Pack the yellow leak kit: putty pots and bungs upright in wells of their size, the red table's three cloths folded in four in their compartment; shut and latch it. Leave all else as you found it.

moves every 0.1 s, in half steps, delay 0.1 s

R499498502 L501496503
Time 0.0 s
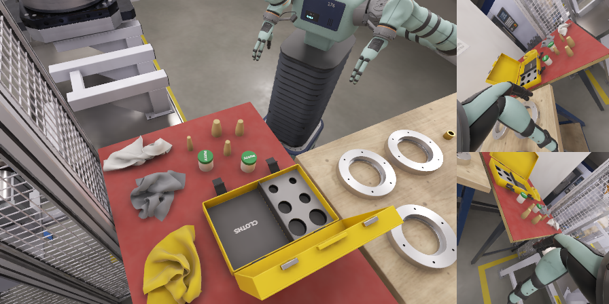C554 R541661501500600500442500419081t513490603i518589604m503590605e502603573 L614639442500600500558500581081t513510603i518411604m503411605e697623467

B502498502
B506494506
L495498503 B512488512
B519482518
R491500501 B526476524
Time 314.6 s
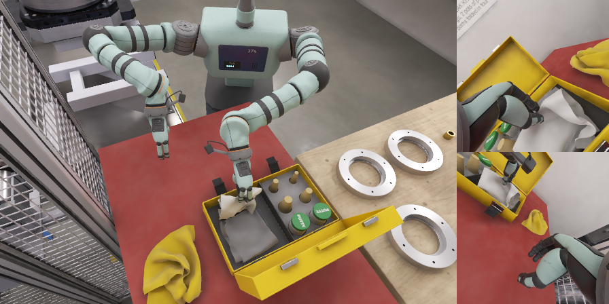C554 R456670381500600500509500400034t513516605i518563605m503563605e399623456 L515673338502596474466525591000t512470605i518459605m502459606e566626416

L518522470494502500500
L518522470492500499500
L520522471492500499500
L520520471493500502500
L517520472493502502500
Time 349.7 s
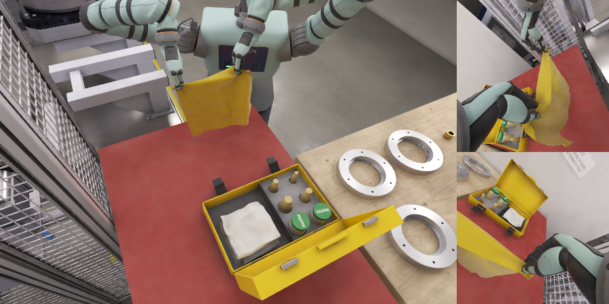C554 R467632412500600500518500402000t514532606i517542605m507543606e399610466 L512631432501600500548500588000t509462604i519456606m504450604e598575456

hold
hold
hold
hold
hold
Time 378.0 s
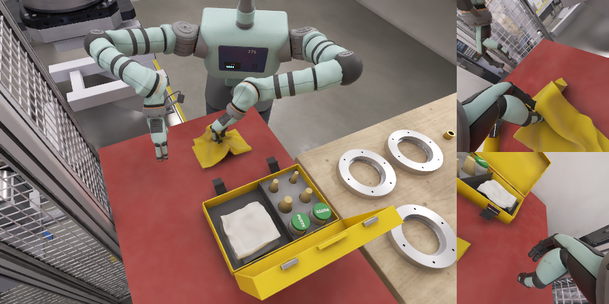C554 R455667378500600500509500400034t513516604i518562605m504563605e399626454 L497681403500600500585500553000t512469606i519458606m502459605e589616419

L503484503
hold
hold
L502496501
hold
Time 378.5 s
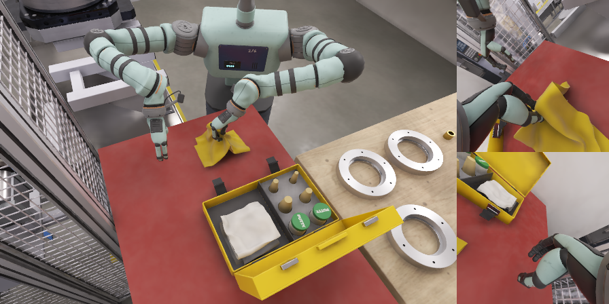C554 R455667378500600500509500400034t513516604i518562605m504563605e400625454 L497679403500600500585499553000t512469606i519458606m502459605e589615419

hold
hold
L502486501
L503472499500498500500
L505458497500496500500
L503448497
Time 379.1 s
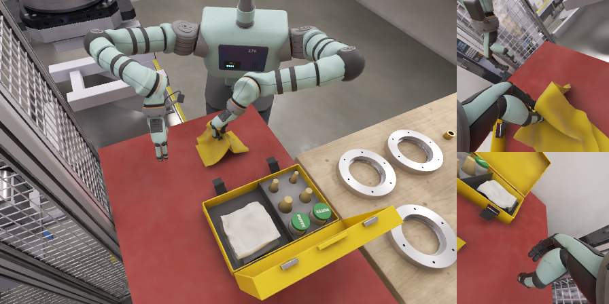C554 R455667378500600500509500400034t513516604i518562605m504563605e400625454 L498676403500600501584499554000t512469606i519458606m502459605e590612420

L504438495500496500500
L505432491499492502500
L508434482497486501500
L510440476497482501500
L510450470497476501500
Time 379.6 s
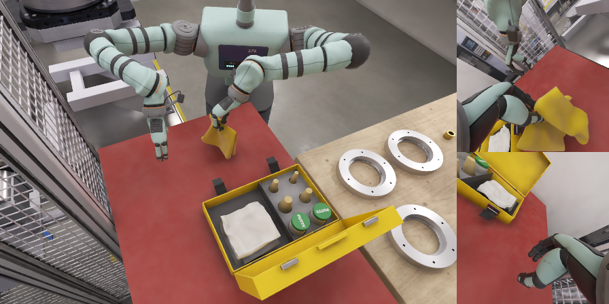C554 R456667378500600500509500400034t513516604i518562605m504563605e400625454 L499659399500600499579501561000t512469606i519458606m502459605e591604425

L510462468497474501500
L510472468497472503500
L510476468495472503500
L510478468496474501500
L510476468497474501500
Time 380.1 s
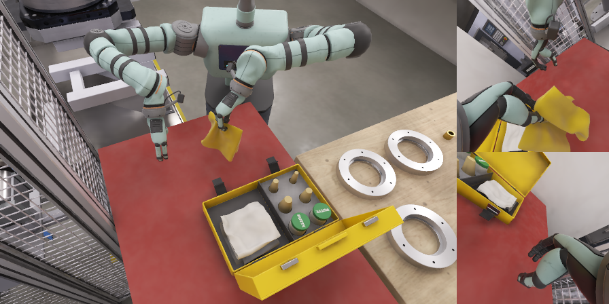C554 R455667378500600500509500400034t513516604i518562605m504563605e400625454 L501651389498600497562504579000t512469606i519458606m502459605e588599427

L510478468497472503500
L510478468495472503500
L513480466496472501500
L511480466496474501500
L511484466495474503500
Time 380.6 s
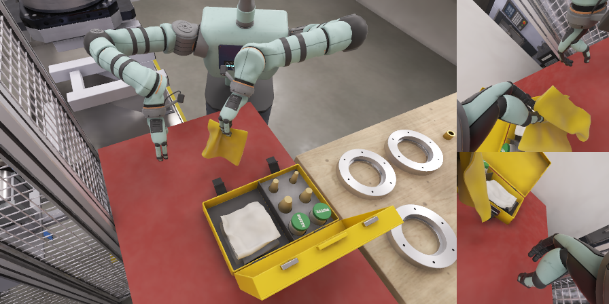C554 R455667378500600500509500400034t513516604i518562605m504563605e400625454 L503646379498600494539507592000t512469606i519458606m502459605e584595429

L513486464495472503500
L514490463495472503500
L515494461494474500500
L515496461494474500500
L513498458493472502500e467504498
